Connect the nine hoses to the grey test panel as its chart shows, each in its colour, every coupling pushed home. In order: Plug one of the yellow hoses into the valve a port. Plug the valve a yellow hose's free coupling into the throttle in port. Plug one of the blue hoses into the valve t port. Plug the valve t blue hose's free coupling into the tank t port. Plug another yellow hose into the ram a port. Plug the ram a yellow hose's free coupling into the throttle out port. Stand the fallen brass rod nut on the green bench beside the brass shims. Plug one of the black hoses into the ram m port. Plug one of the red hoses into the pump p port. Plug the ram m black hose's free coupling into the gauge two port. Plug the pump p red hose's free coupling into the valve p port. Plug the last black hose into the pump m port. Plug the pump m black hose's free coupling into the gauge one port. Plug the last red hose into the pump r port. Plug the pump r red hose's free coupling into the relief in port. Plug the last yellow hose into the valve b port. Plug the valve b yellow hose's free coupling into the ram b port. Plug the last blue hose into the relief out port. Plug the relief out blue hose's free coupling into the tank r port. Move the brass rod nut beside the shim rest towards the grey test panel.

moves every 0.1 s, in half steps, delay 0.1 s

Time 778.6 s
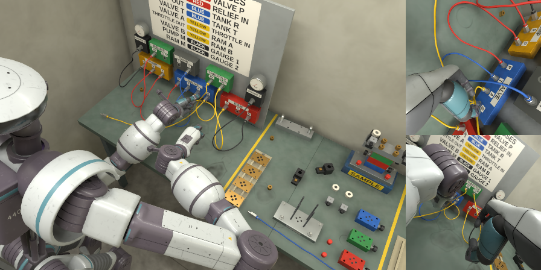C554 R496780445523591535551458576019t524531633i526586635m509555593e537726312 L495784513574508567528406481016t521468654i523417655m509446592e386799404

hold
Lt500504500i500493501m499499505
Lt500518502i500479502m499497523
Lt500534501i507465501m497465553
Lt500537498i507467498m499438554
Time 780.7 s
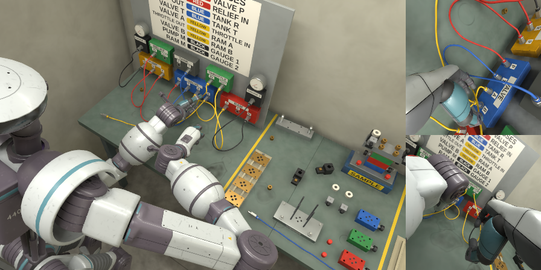C554 R496780445523591535550458576019t524531633i526586635m509555593e537726312 L497788513573508568529406481066t521484653i534395655m509400654e388798402

L506506501t500491500i500511500m500505500e507496491
L504506499t500498500i500506500m500504500e505498493
L504506499t500498500i500506500e503498495
L502506500t500498499i500503499
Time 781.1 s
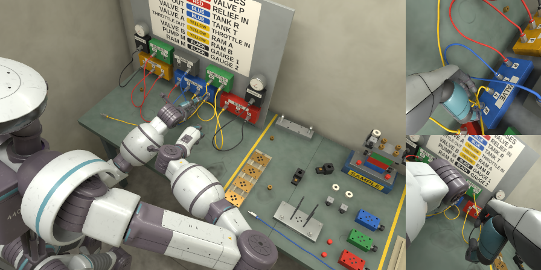C554 R496780445523591535550458576019t524531633i526586635m509555593e537726312 L499789513573508568529406481042t521473653i534410655m509412654e389798400

Lt501488498i499507499m500506499
L500502500t502479496i499510498m500510497
Lt502479495i499511498m500511497
Lt499508502i501496501m501495502
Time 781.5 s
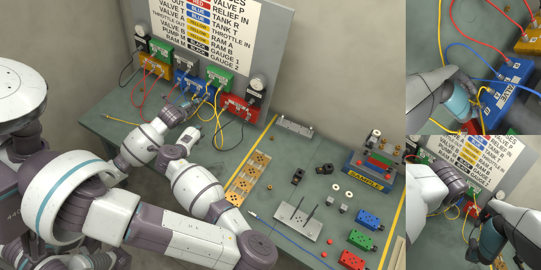C554 R496780445523591535551458576019t524531633i526586635m509555593e537726312 L499790513573508568529406481025t522463651i533417654m509418653e389797400

Lm501490503
Lm500489502
Lm500497500
hold
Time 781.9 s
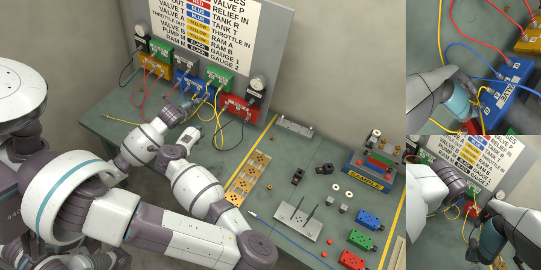C554 R496780445523591535550458576019t524531633i526586635m509555593e537726312 L499790513573508568529406481035t521469653i534414655m509412655e389797400

Lm500502500
Lm500501500
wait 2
L504500501495502495500
L509500503492502489500
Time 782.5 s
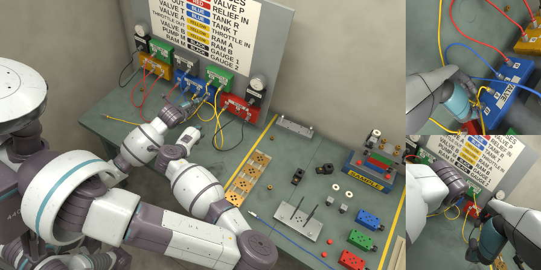C554 R496780445523591535550458576019t524531633i526586635m509555593e537726312 L499790513573508568528406481037t521471653i534414655m509413655e389797400

L513502504492502485500
L515504504489502483500
L517504505489500483500e517492491
L518502509490500485500e521490493
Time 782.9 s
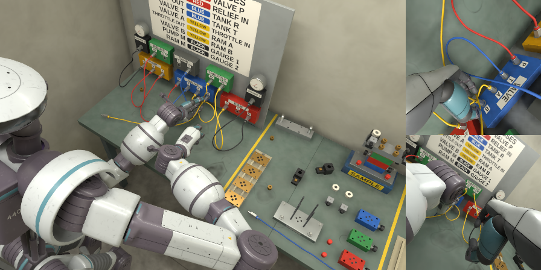C554 R496780445523591535550458576019t524531633i526586635m509555593e537726312 L502790514575505566517402488037t521471653i534414655m509413655e391797400

L522502513492502491500
L523502517
L516500512t500501500i500499500
L509500507i500497500
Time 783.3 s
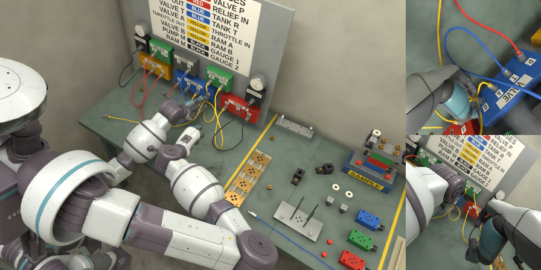C554 R495780445523591535550458576019t524531633i526586635m509555593e537726312 L506791516575504566512401492034t521469653i533416654m509413655e395795400

Li500496501
Lt500503500
Li500495501
Lt500498500i501500501m500504500
Lt500497501i501502501m500505500
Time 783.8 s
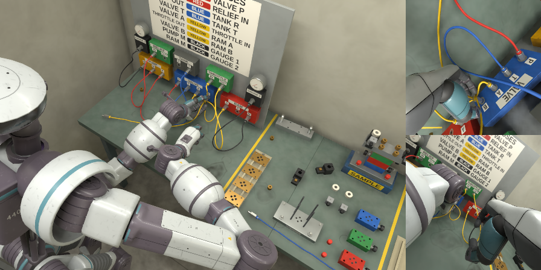C554 R495780445523591535550458575019t524531633i526586635m509555593e537726312 L506791516575504566512401492034t522469653i533415654m509413655e395794400

Lm500505500
Lt500496500i500504500m500505500
Lt500494500i500499500m500505500
Lt500493499m500505500
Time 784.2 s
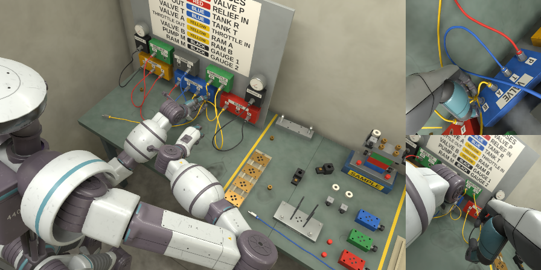C554 R495780445523591535550458575019t524531633i526586635m509555593e537726312 L506791516575504566512401492029t521467654i534417655m509420655e395794400

Lt500493499m500505500
Lt500497499m500505500
Lm500505499
Lm500506500
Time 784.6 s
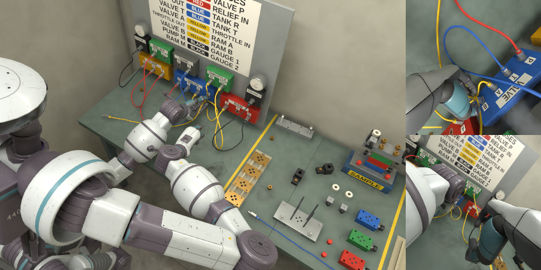C554 R495780445523591535550458575019t524531633i526586635m509555593e537726312 L506791516575504566512401492024t521464654i534415654m509425655e395794401

Lt500499500i500499500m500505500
Lm500505500
Lm500506500
Lm500506500
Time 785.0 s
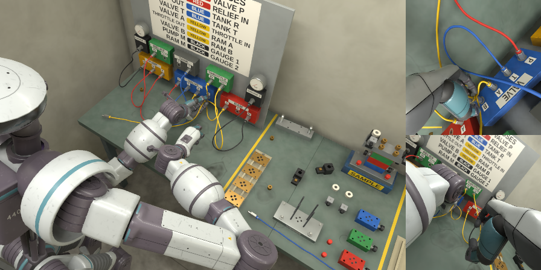C554 R495780445523591535550458576019t524531633i526586635m509555593e537726312 L506791516575504566512401492021t521466654i534416654m509431655e395794401

Lm500506500
Lt501491498i499500500m499504498
Lt502478494i499507499m499508495
Lt504467488i498514497m498513492
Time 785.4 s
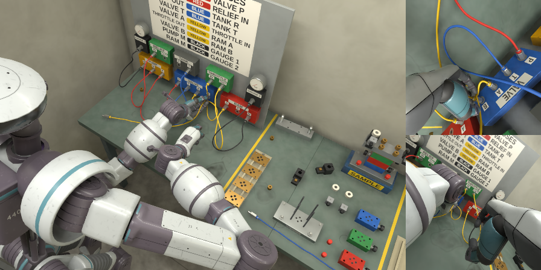C554 R495780445523591535550458575019t524531633i526586635m509555593e537726312 L506791516575504566512401492016t521463653i533416654m509438654e395794401

Lt504468487i498515496m498513492
Lt503479491m499509495
Lt502480492i498514496m499509495
Lt502478491i498515496m498511495
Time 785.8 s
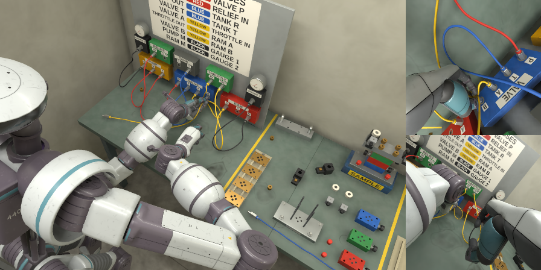C554 R496780445523591535550458576019t524531633i526586635m509555593e537726312 L506791517575504566512401492000t524448649i533419654m509442651e395794401

Lt501483493i498514496m500507496
L500500500t502481491i498516495m501507496
Lt502480491i498517495m500507496
hold
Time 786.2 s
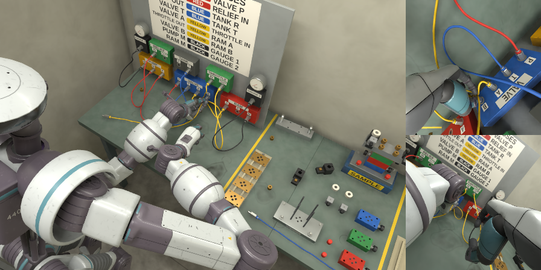C554 R496780445523591535550458576019t524531633i526586635m509555593e537726312 L506791517575504566512401492000t524445649i534419654m507447649e395794401

hold
L500500500500500500500t502480491i497517495
hold
Lt502479491
Lt502479490
Li497517494
Lt501483492i498516495m500505497
L504502499t499497498i499510498m501493501
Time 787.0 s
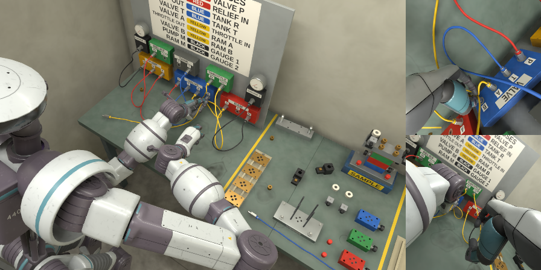C554 R495780445523591535550458576019t524531633i526586635m509555593e537726312 L506791517575504566512401492000t524444649i534420654m507447650e395794401

L506502501502500500500t498513503i499503500m501482503
Lt497518504i499501500m502482503
L504500501t497519504m501475505
Lt498510502i499502500m500480504
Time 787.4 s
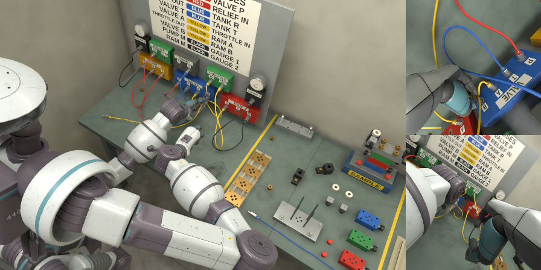C554 R495780445523591535550458576019t524531633i526586635m509555593e537726312 L506791516574504567512401492000t524449650i535420655m508439650e396794400

Lm500485502
L500500502m500492501
L499498504i499502499m500497500
L499498504i499503499m500501500
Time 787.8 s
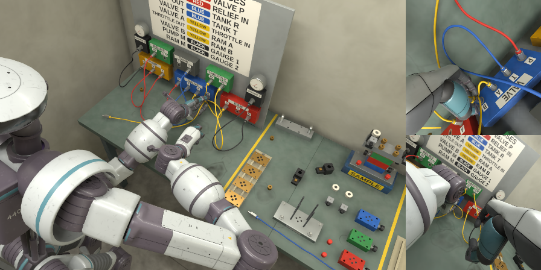C554 R496780445523591535550458576019t524531633i526586635m509555593e537726312 L506791517575504566512401492026t521463653i534420655m509413655e396794400

L499500504t501497499i499504499m500500499
Lt501489498i500506499m500505498
Lt502481494i499510497m500510496
Lt503474491i499514496m499514496
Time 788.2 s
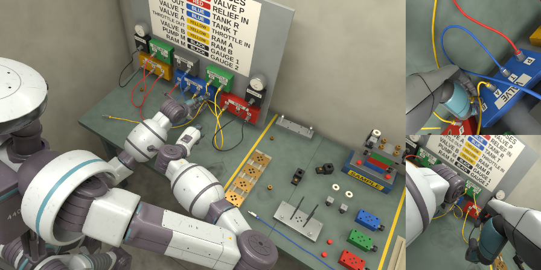C554 R496780445523591535551458576019t524531633i526586635m509555593e537726312 L506791517575504566512401492024t521462653i533422655m509413655e395794401

Lt502482493i498512496m499509497
Lt501492498i499508498m500502500
Lt501501501i499505499m500498502
Lt501505502i499503499m501498501
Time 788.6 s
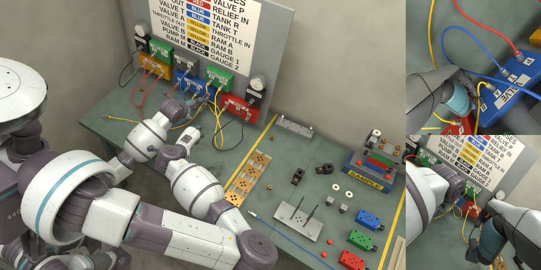C554 R495780445523591535550458576019t524531633i526586635m509555593e537726312 L506791517575504566512401492001t521446649i534426654m508423652e395794401

Lt500507503i499503500m500498501
Lt500504502
Lt500501501
Lt501497499i500504499m500501500
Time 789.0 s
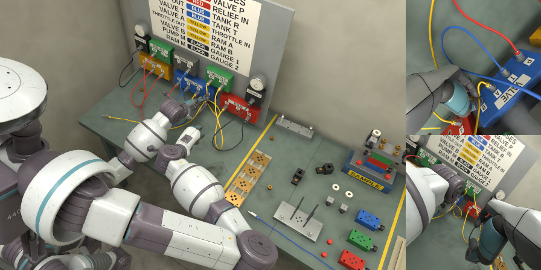C554 R496780445523591535550458576019t524531633i526586635m509555593e537726312 L506791517575504566512401492008t521452651i533426654m509421653e395794401

Lt501495499m500502500
Li500505499m500503500
Lt501494498i499505498m500503499
Lt501493498i499506498m500503499
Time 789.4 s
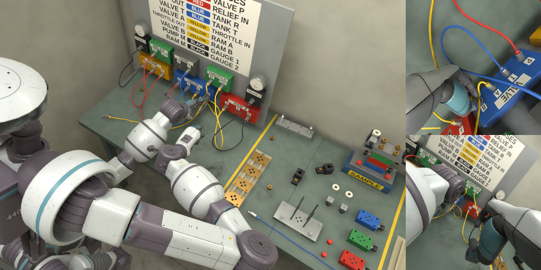C554 R496780445523591535551458576019t524531633i526586635m509555593e537726312 L506791517575504566512401492007t522452652i534427655m508422654e395794401

Lt501492498i499506498m500504499
L502498502i499507498
L503498504t501491497m500504499
L505498505t501490497i498508498m500505499
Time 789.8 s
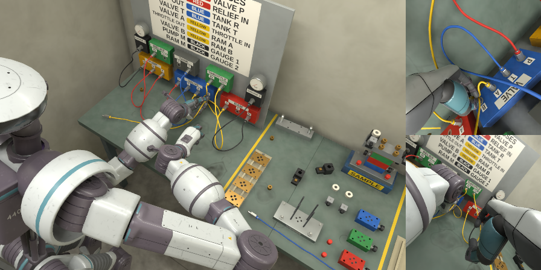C554 R496780445523591535550458576019t524531633i526586635m509555593e537726312 L506791517575504566512401492005t522451652i534428654m508423653e395794401

L505500507t501489496m500505498
L505500507505500507500t502488496i498508497m500505498
L508498509513502516500t502487495i498509497m500506498e499498520
L509498509518500521500t502486495e498500527
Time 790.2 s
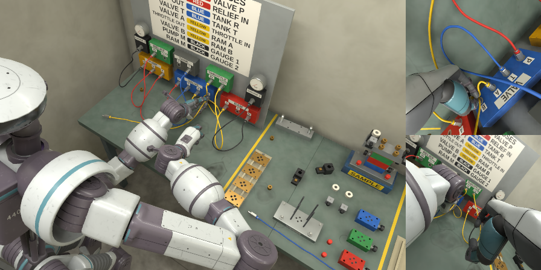C554 R495780445523591535550458575019t524531633i526586635m509555593e537726312 L506791518575504566513401492003t521450652i534430654m508424653e396794401

L510498511518500521500t502485494i498509497m501506498e500498524
L510498513505500505500t502484494
L510498515492500485500t502483493i498510496m501506498
L510500515484500474500t502482493m500507498
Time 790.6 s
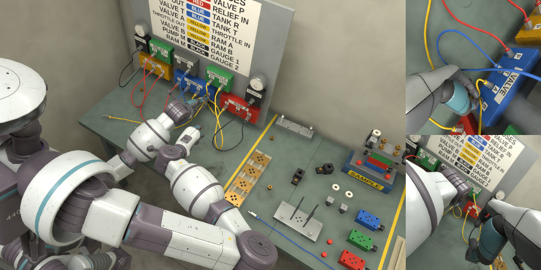C554 R495780445523591535550458575019t524531633i526586635m509555593e537726312 L507791518574508567526405483003t522450652i534430654m508425652e395794404

L511500517483500470500
L511500517483500472500t502480492i497511496m500508498
L511500517486500476500
L515498516499500494500t503479492m500509498
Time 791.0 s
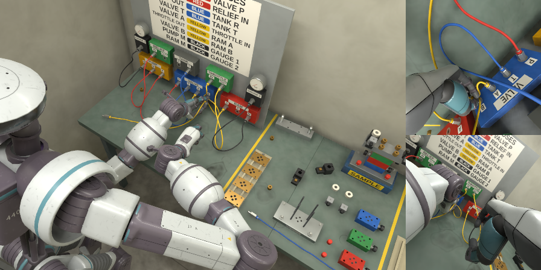C554 R495780445523591535550458575019t524531633i526586635m509555593e537726312 L506791519575503566507400496002t521450652i534431654m508425652e396794402

L517498518512500514500t504478491i497511496
L519496517520500523500e510492525
L519498519520500523500t504476490i497512495m500510497e507494529
L520498521507500507500
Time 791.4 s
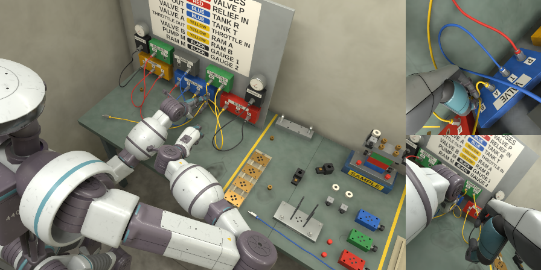C554 R495780445523591535550458575019t524531633i526586635m509555593e537726312 L507791519575505566513401492002t521450652i533430654m508425652e396793403

L520500521494500489500t504475489i497514495
L517500516494500487500
L517500516t504473488i497514495m501511497
hold
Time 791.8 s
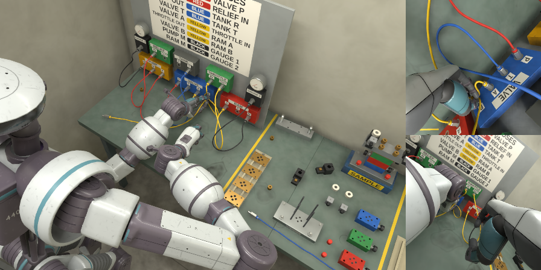C554 R495780445523591535550458575019t524531633i526586635m509555593e537726312 L507791520575505566514401492002t521450652i533431654m507426651e397793404

Lt505471487i497515494m500512496
hold
L514500512
L511502506
L506502501
L504502497
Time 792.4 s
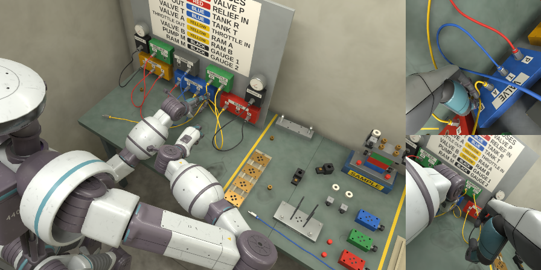C554 R495780445523591535550458575019t524531633i526586635m509555593e537726312 L507791520575505566513401493001t521450652i533431654m507426652e397793403

L503502495
hold
hold
L500500500500500500500
hold
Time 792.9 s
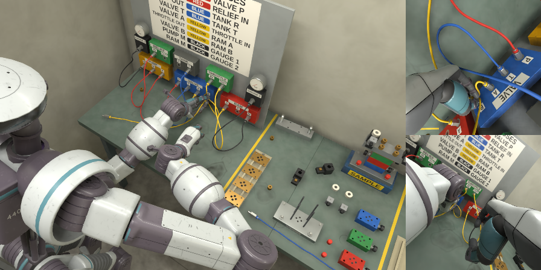C554 R495780445523591535550458576019t524531633i526586635m509555593e537726312 L507791519575504566513401492001t521450652i533431654m507427652e397793403

hold
hold
L500500500500500500500
hold
hold
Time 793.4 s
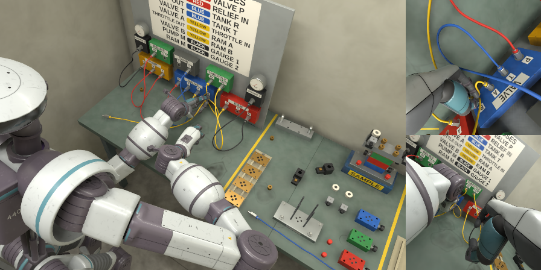C554 R496780445523591535551458576019t524531633i526586635m509555593e537726312 L507791519575505566513401492001t521450652i533431654m507427652e397793403

hold
L502500498502500498500
L504500497t503481492i498509496m501506498
L504500497502500498500t501501499i500496499m501497501
Lt500515501i501488500m501491502
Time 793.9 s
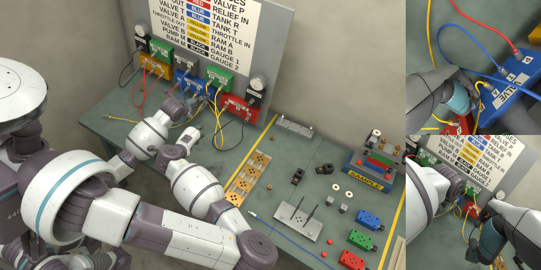C554 R495780445523591535550458576019t524531633i526586635m509555593e537726312 L507791519575504566513401492001t521450652i533430654m507427652e397793403

Lt500518502i501487501m502490503
L500500500t499516502i500488501m502491503
L480498499t500510500i499491500m501495501e478512503
L457496495t500506500i499494500m500499500e455522507
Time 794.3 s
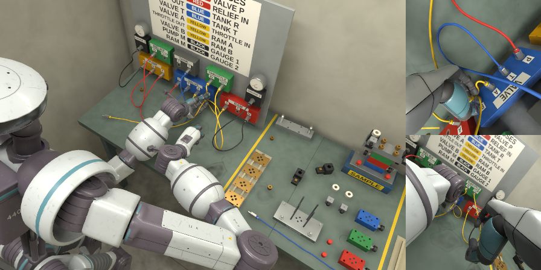C554 R496780445523591535551458575019t524531633i526586635m509555593e537726312 L507791519575504566512401492028t521466653i534418654m509417655e396794402

L435488484502508502500m499501499e423536523
L425476472502516502500t500498500i500498500m499502499e393542541
L425472461505526505500t501484497i500506499m499507498e369542566
L432466452507532507500t503472493i499514497m500512496e360530585
